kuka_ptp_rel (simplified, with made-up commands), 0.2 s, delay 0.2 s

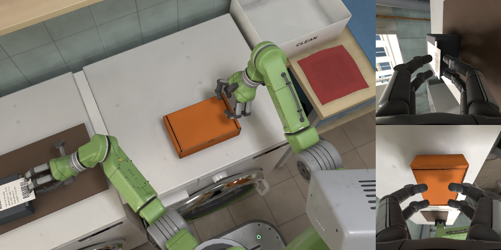R joints -3 -7 71 54 82 -146 -107, 526 -80 127, 5 37 -93, -100 4 -4, 36, tips 18 -26 131, 18 25 130, -18 26 130, -18 -26 130. L joints 15 9 29 58 -40 -89 103, 548 555 89, 6 93 -36, -3 -35 -93, 20, tips 19 16 147, 18 -20 147, -18 -19 147, -18 19 147. Torso joints 724. Base. Camera 103 255 1274, 33 -16 -93, -42 -91 0

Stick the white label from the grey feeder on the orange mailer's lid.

R: GRIP(36.2)
L: PTP_REL {A1 0.02, A2 0.20, A3 -0.19, A4 -0.22, A5 -0.25, A6 0.10, A7 0.20}
L: GRIP(4.1)
L: SET_thumb({thumb_x 0.0, thumb_y -3.7, thumb_z 0.0})
L: SET_index({index_x 0.0, index_y 2.8, index_z 0.0})
L: SET_middle({middle_x 0.0, middle_y 2.8, middle_z 0.0})
L: SET_ring({ring_x 0.0, ring_y -2.8, ring_z 0.0})
